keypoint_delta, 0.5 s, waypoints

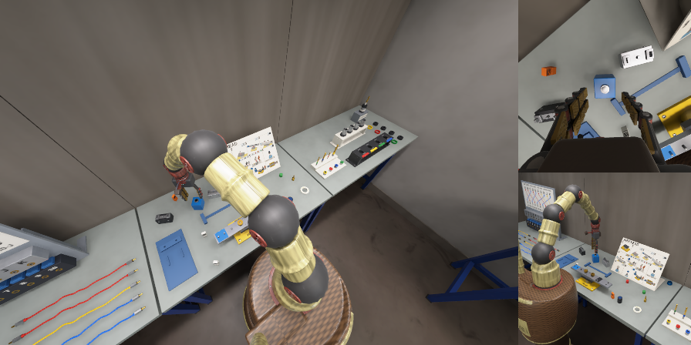R -366 844 502, 1 100 -1, 100 -1 2, 70. Base. Camera 1822, 0 78 62, 100 -1 0

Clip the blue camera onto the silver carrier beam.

R503576503498499502498501501 B500500500
